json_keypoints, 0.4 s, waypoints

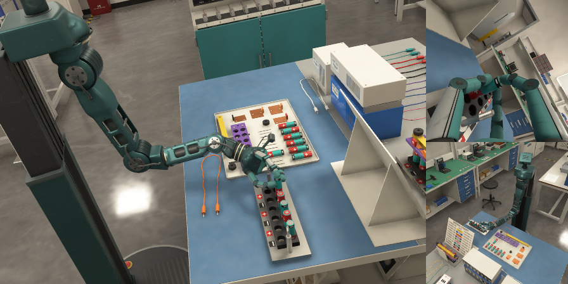R 514 -311 107, 23 -97 1, -84 -19 51, 18, tips 0 -19 152, 13 8 151, -15 9 151. Base. Camera 202 -1139 880, 15 81 -57, 94 -29 -18
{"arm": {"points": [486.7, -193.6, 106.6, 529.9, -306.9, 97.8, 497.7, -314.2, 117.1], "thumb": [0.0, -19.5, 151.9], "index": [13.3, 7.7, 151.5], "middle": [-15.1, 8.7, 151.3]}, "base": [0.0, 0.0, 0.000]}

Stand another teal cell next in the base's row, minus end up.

{"arm": {"points": [486.7, -194.0, 103.6, 523.0, -308.8, 97.7, 503.3, -313.2, 109.3], "thumb": [-1.0, -8.5, 147.0], "index": [3.3, 7.2, 147.5], "middle": [-1.6, 1.8, 144.3]}}
